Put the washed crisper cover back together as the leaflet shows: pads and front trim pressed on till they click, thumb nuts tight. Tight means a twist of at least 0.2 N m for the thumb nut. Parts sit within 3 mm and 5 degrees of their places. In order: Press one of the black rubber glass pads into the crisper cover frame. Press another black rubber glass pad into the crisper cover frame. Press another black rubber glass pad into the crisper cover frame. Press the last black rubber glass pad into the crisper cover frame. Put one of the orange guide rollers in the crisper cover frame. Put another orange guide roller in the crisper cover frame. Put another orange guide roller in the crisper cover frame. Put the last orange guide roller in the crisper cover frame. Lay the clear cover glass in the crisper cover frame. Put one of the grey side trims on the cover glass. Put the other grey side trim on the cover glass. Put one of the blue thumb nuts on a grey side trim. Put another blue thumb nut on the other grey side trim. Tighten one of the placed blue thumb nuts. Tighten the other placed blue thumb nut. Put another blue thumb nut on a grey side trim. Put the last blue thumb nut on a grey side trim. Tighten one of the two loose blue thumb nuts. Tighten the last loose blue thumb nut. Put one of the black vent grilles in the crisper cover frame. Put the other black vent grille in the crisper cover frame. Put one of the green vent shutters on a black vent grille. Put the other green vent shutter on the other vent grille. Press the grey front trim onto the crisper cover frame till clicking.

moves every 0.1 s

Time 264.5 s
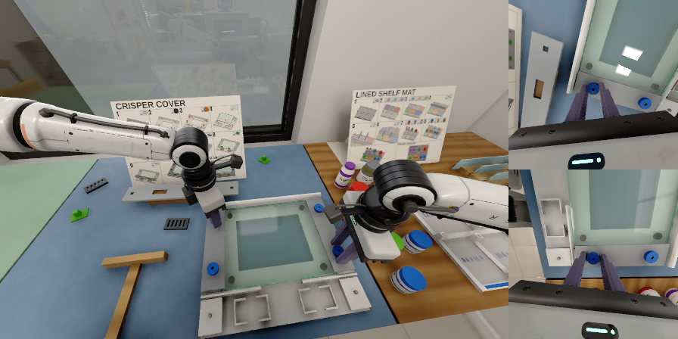C545 R555616290500600500504500600034e625550264 L471616312500600500554500416026e403524293

L500500500500501500515
L500500500500501500508
hold
hold
hold
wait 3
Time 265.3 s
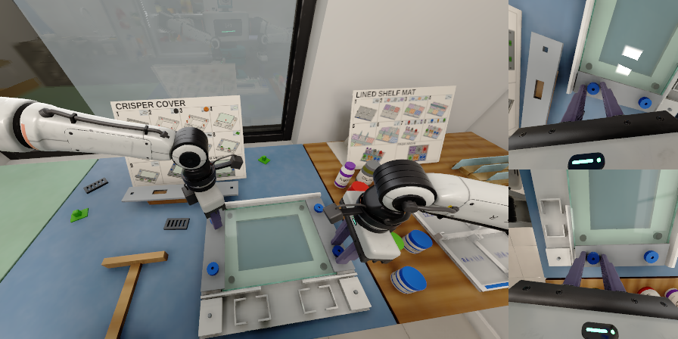C545 R555616290500600500504500600034e625550264 L471616312500600500553500415034e403524293

R502489500 L499488500500497499500
R506477502 L497478500501493499517
R520473507 L492482500502482498500
R532476510 L488491500503471496500e481493486
R530483509 L485496501505466495500
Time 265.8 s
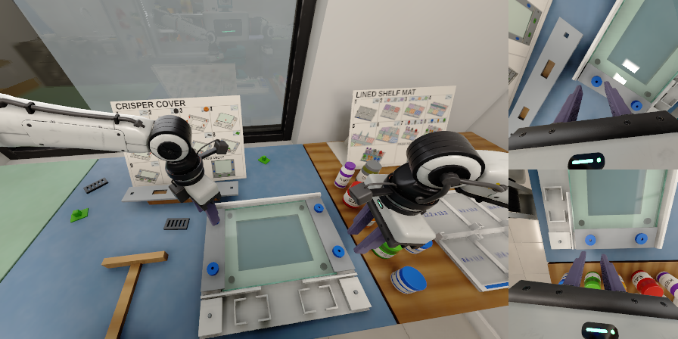C545 R564605293500600500505500600034e629544258 L467609313504600505578500437051e397520288

R522490507 L484499500506465496500
R512496504 L484501500506465497500
L485500501507465498500
L485500501507464499500e496496495
R500500500 L484500500507464500500
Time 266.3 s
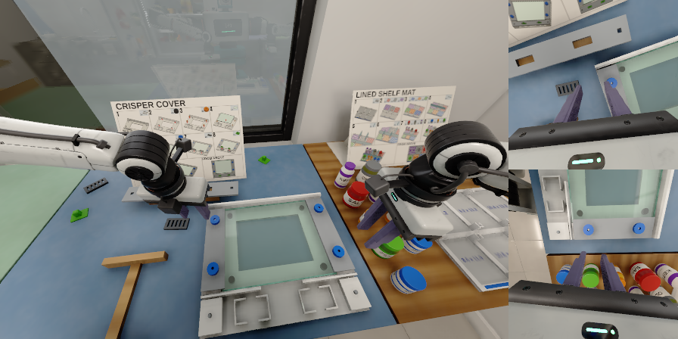C545 R569603294500600500504500600034e632543254 L459609313500598521600500500051e389520282

L484500500507464501500
L485501500507464502500
L485501501506464503500
L485500501506464504500e515496512
L485500501506464504500e519496513
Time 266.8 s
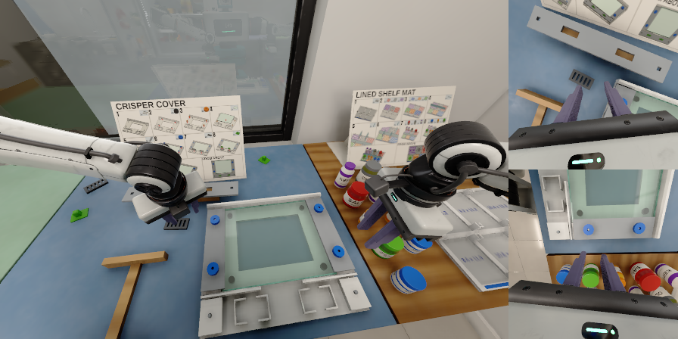C545 R569603294500600500504500600034e632543254 L450609313479594526577500564051e394519286

L484499500505465505500
L484500500504465506500
L485500500503464507500
L485500501502465507500
L486500501502467507500e515502509
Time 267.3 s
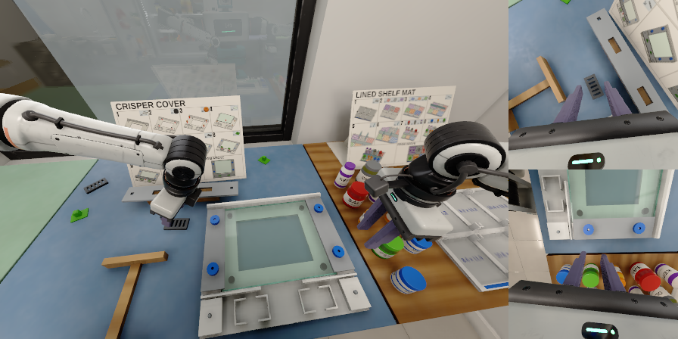C545 R569603294500600500504500600034e632543254 L441609313455589509521500598051e403520292

L489502500501474505500
L493503500501483503500
L496503499500492502500
hold
hold
hold
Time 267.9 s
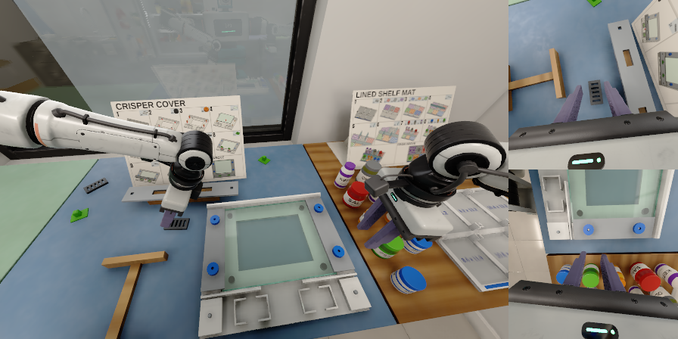C545 R569603294500600500504500600034e632543254 L439610313450587499498500600051e406522294

L500510501
L500519502501501500500
L500522502
L500521501
L500518500
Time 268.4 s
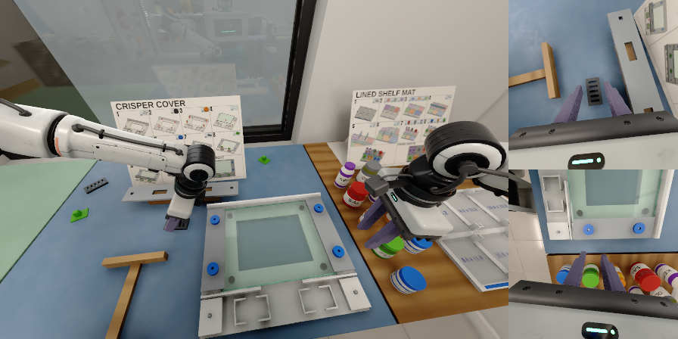C545 R569603294500600500504500600034e632543254 L439619314450587500499500600051e408527296

L500513500
L500506500
L500502500
hold
L500500500500500500460
L500500500500500500460
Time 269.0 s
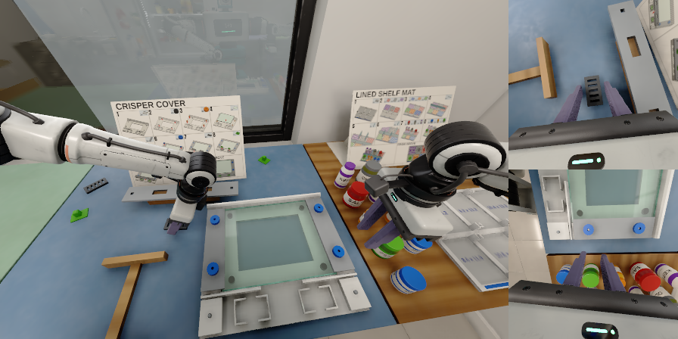C545 R569603294500600500504500600034e632543254 L439623314450587500499499600051e408529297

L500500500500500500460
L500500500500500500460
L500500500500500500490
L500500500500500500490
L500500500500500500490
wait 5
L500488500
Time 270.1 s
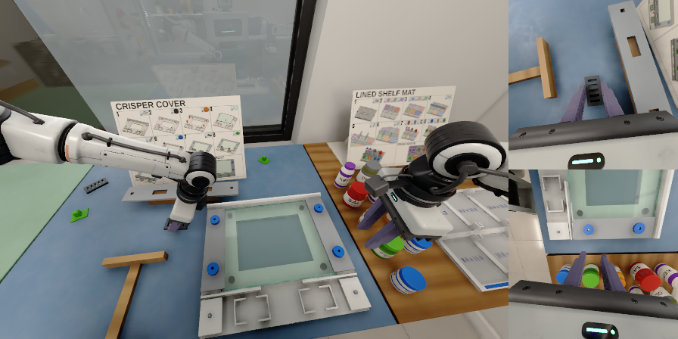C545 R569603294500600500504500600034e632543254 L439622314450587500499500600035e408529296

L501476499e499484497
L506466495
L512462490499499500500
L524473481499497500500
L535488472499496501500
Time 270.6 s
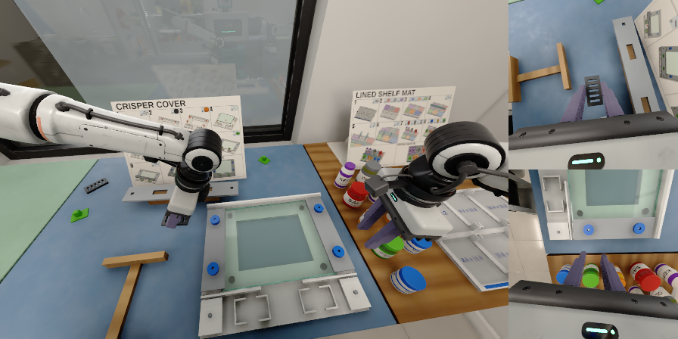C545 R569603294500600500504500600034e632543254 L447606307450587499497500600035e410520296

L540495468500496501500e535497512
L540496467500495500500e536497510
L539496468499495499500
L537497470499496499500
L529498477500497500500
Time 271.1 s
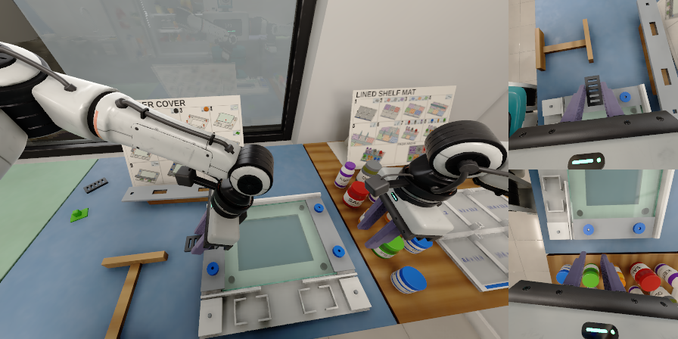C545 R569603294500600500504500600034e632543254 L468604290450586495489499599035e429519301

L519499485500498500500
L509499493
L503500498499499499500
hold
hold
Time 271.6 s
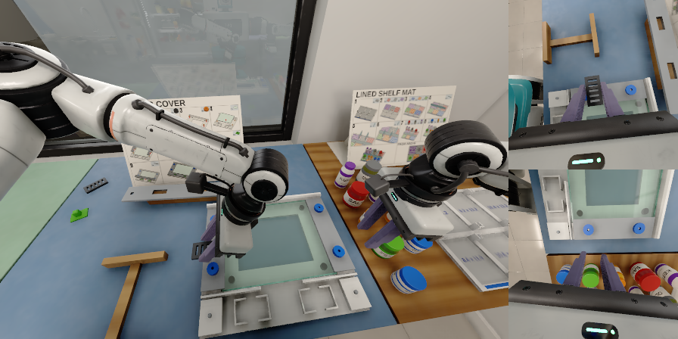C545 R569603294500600500504500600034e632543254 L471603287451587494487500599035e435520302

B499500500
B491500500
B478500500
B468500500
B471500500
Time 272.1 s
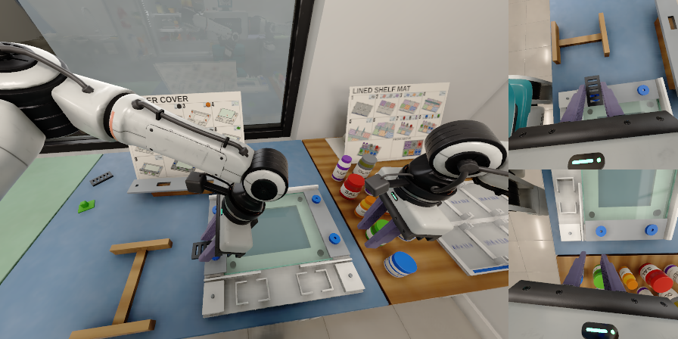C545 R569603295500600500504500600034e632543256 L471603288450587494487500599035e434520304

B484500500
hold
hold
hold
hold
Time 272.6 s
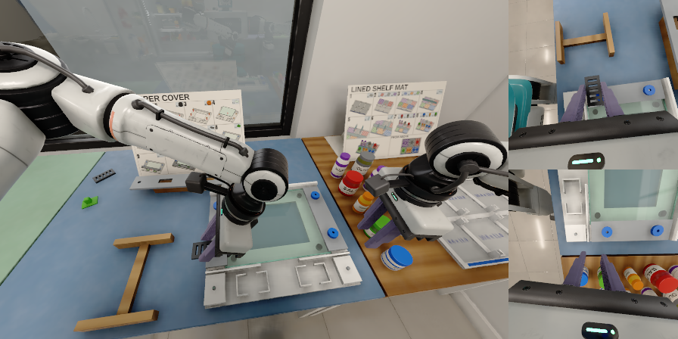C545 R569603294500600500504500600034e632543254 L471603288450587494487500599035e434520302

hold
hold
L509504495
L520508489
L531512484
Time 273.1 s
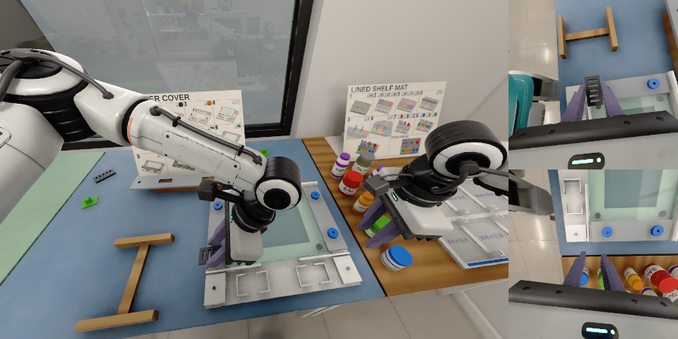C545 R569603294500600500504500600034e632543254 L477606284450586494487500599035e439522302

L538516481
L540517479
L539516480
L531512484
L520508489e520506495
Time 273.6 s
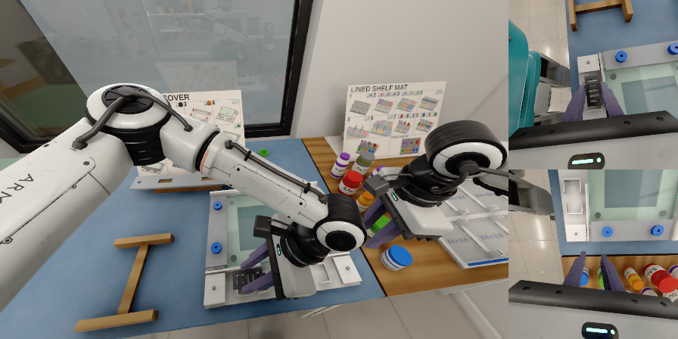C545 R569603294500600500504500600034e631543254 L496614274450586494487500599035e461530300

L510505495e510501497
hold
hold
hold
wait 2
L499499501
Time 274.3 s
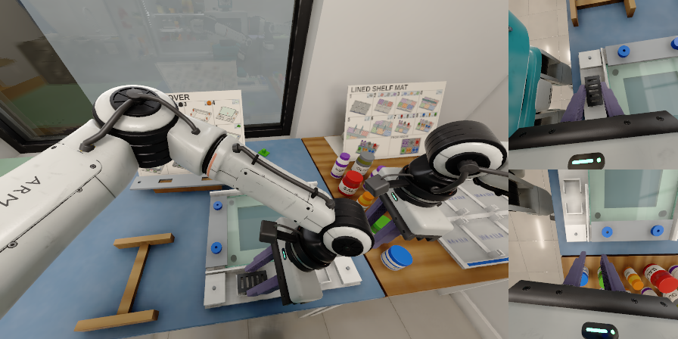C545 R569603294500600500504500600034e632543254 L498615274451587494487500599035e464530300

hold
hold
hold
L500501500497500496500
L501502499494500492500
L501503499492501490500
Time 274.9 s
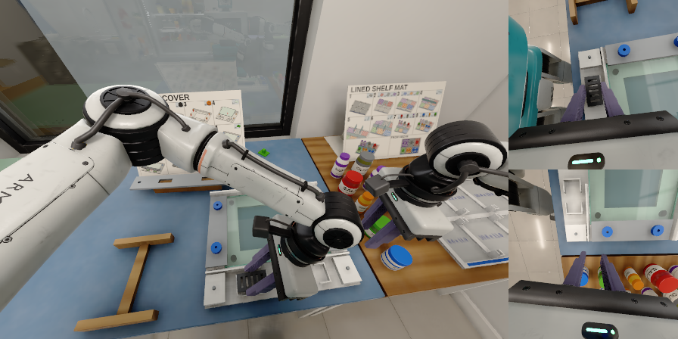C545 R569603294500600500504500600034e632543254 L498615274456589490488505599035e459531301

L501503499493501491500
L501504499496500495500
L500504500
L499503501
L498502502
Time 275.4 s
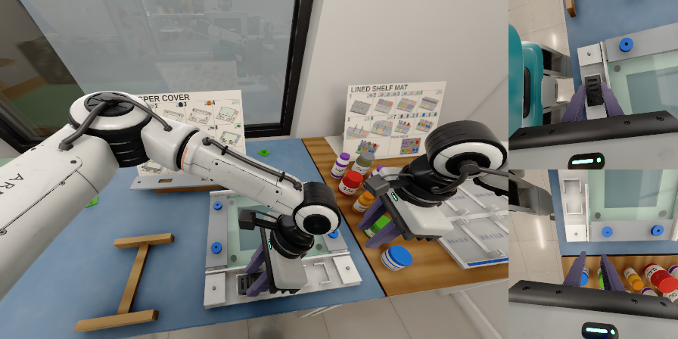C545 R569603294500600500505500600034e632543254 L498617274463592484489513599035e453533303

L497501502
hold
L499503501
L499506501
L499507500503500505500
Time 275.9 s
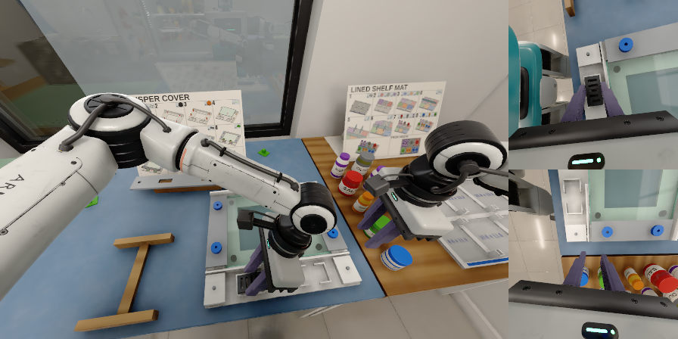C545 R569603294500600500504500600034e632543254 L497618274464592484489513599035e452534303

L500507500507500509500
L500506500508500510500
L501504499507500508500
L501503499504500505500
L500501500
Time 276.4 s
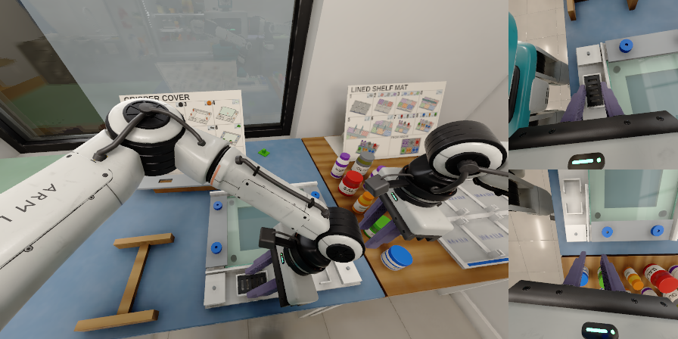C545 R569603294500600500504500600034e632543254 L498620274450586494488500599035e465535300

L500501500
hold
L500501500500500500514
L500501500500500499503
hold
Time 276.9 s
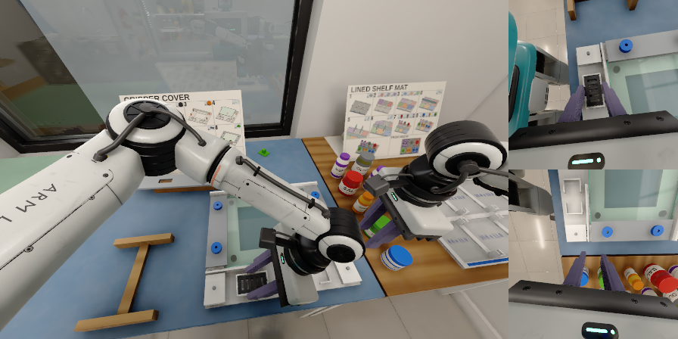C545 R569603294500600500504500600034e632543254 L498620273451587493488500599048e465535300

hold
hold
hold
hold
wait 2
L492492498
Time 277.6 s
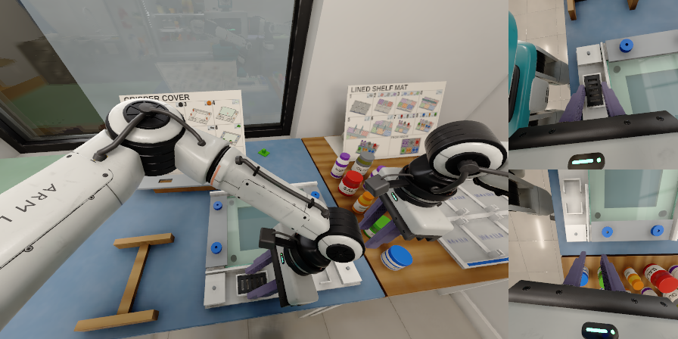C545 R569603294500600500504500600034e632543254 L498620274451587494488500599038e465535300

L483481495
L476471492e478477504
L472466491
L476471492
L483480494
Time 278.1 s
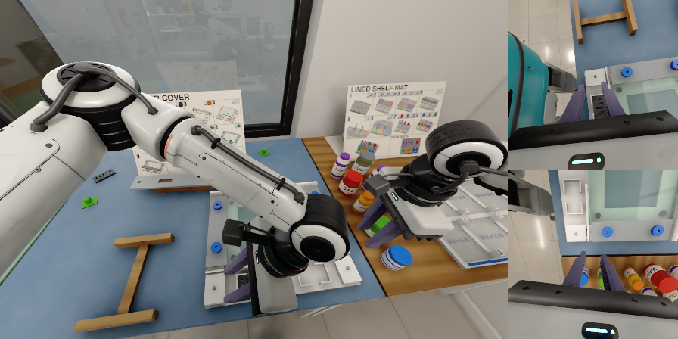C545 R569603294500600500504500600034e632543254 L486606270451587495488500599038e453524302

L491489497
hold
hold
hold
hold
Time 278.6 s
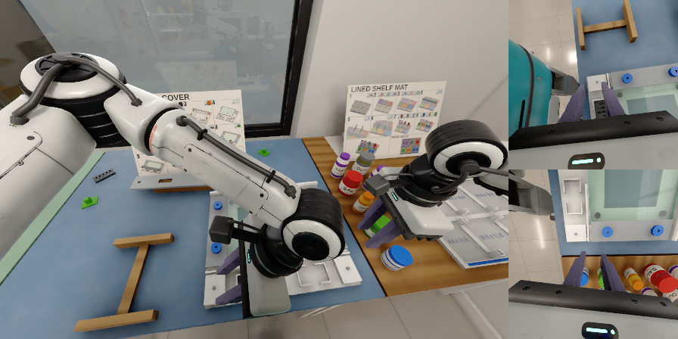C545 R569603294500600500504500600034e632543254 L484603269451587494488500599038e451522302

hold
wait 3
B498500503
B492500512
B483500525
B474499538
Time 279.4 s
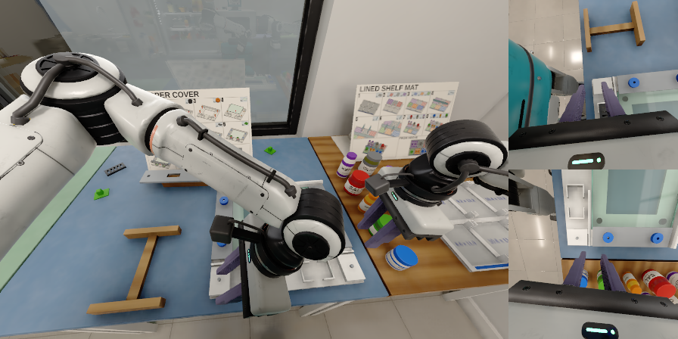C546 R569603294500600500504500600034e632543253 L484603269451587494488500599038e452522303

R499499499 B466498550
L500500499 B459498559
B455498566
R499500500 B452497571
B450496573
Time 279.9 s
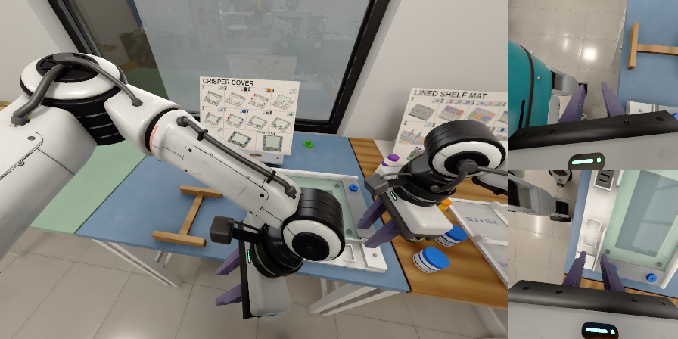C545 R569603295500600500504500600034e633543253 L484603269451587494488500599038e454522306

L500500500 B450496573
B452497570
B456497565
B461498558
R501500500 B467498549
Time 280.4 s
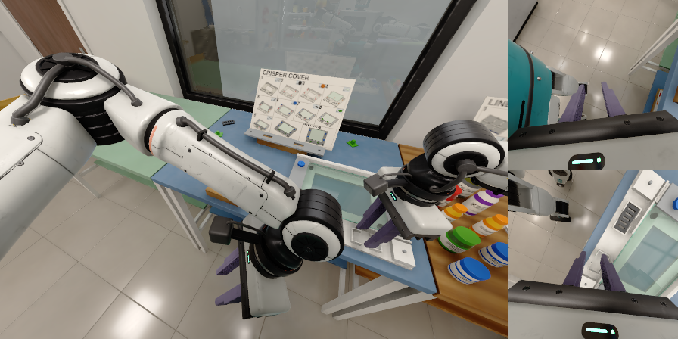C545 R569603295500600500504500600034e632543254 L483603269451587494488500599038e453523305

B475499538
B483500525
L501500501 B492500512
R501500500 B501500506
B509500511
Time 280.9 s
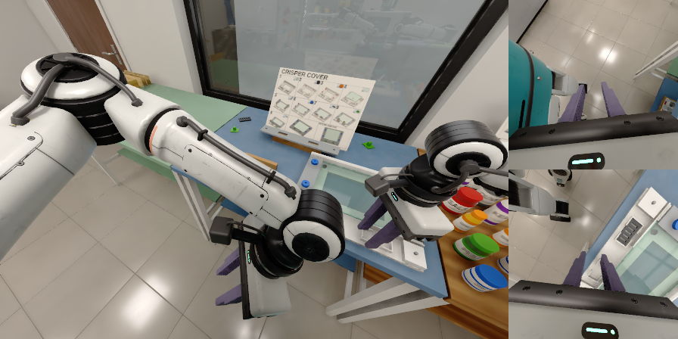C545 R569603294500600500505500600034e632543253 L483603269451587494488500599038e451523302

B517500523
R499501502 B525501535
B531502544
B537502552
B543502560
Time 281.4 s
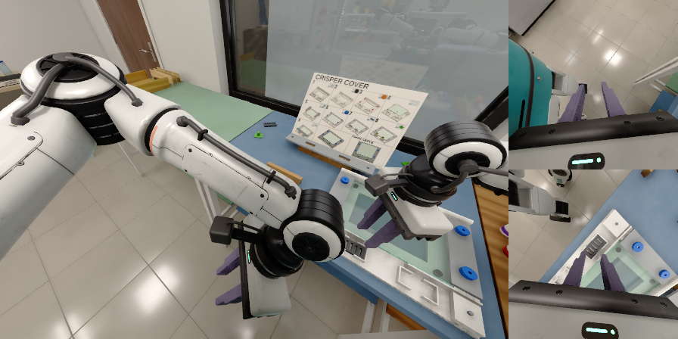C545 R569603295500600500504500600034e632543249 L483603269451587494488500599038e453523301

B548503567
R499500501 B551503572
B553504575
B555504577
B555504578
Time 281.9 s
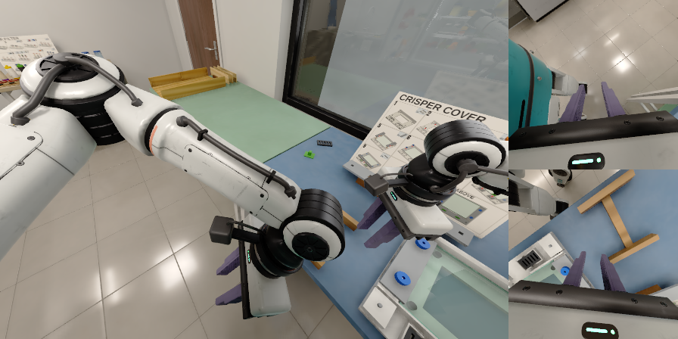C545 R569603295500600500504500600034e632543247 L483603269451587494488500599038e453522300

B554504576
B552504573
B549503569
B545503564
B540502556
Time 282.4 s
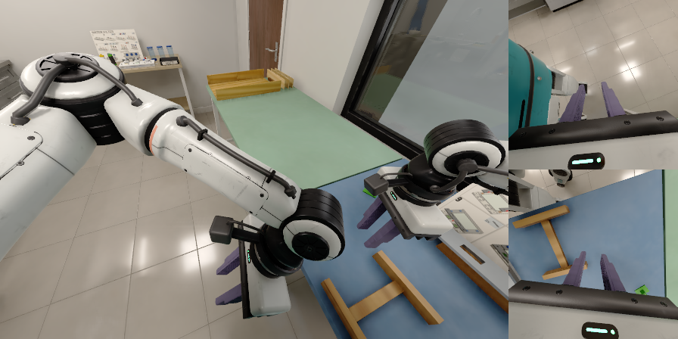C545 R569603294500600500504500600034e632543249 L483603269451587494488500599038e453522300

B534502547
L500500499 B527501538
B520500529
B512500518
R501500498 L501500499
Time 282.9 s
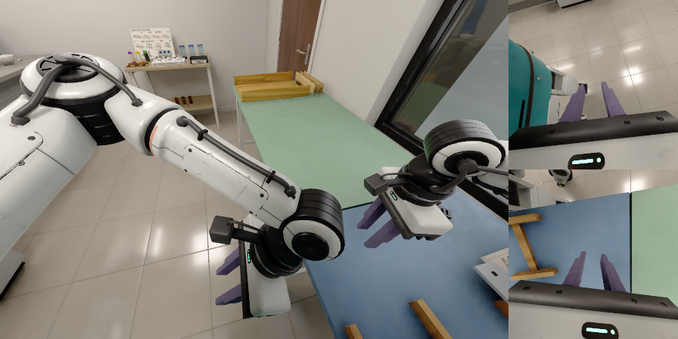C546 R569603294500600500504500600034e632543253 L484604269451587494488500599038e451522301

hold
hold
hold
R500500501
hold
hold
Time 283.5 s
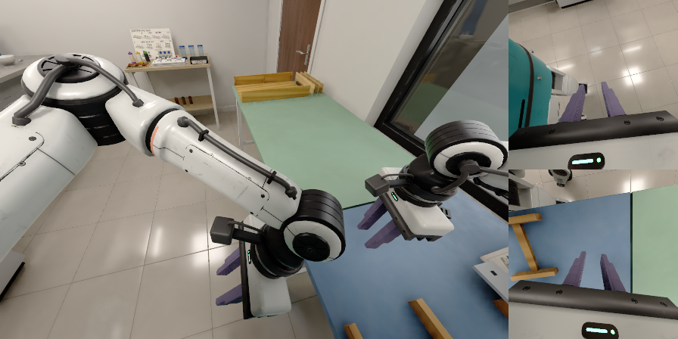C545 R569603294500600500504500600034e632543254 L484604269451587494488500599038e451523302

R506500502500494501517
R514500505500488503500
R523501508499481504500
R530501511499474505500
R535501513499469506500
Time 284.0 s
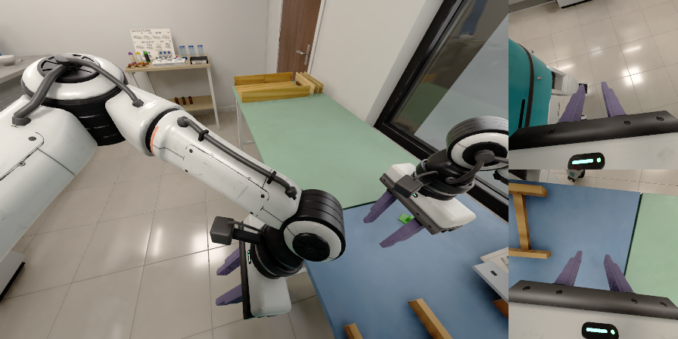C545 R578603298495600498476501597051e635542246 L484604269451587494488500599038e451523302

R537500513498467506500
R537500513497467506500
R536501513496467505500
R536501514496466505500
R537501514496466504500
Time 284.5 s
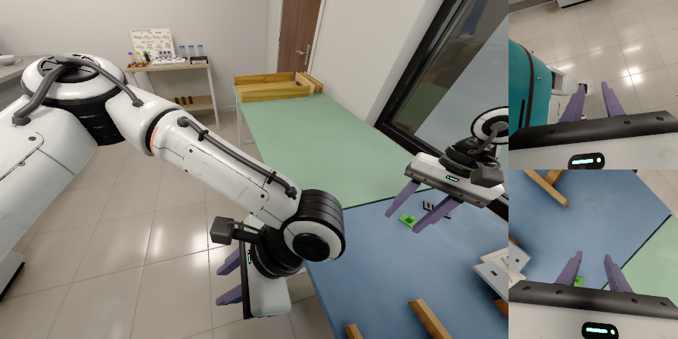C545 R599603305487598485424500565051e635542245 L484604269451587494488500599038e451523302

R537501513495467503500
R537500513494467502500
R537500514494466501500e489498526
R537501514494466500500
R537500514494467499500
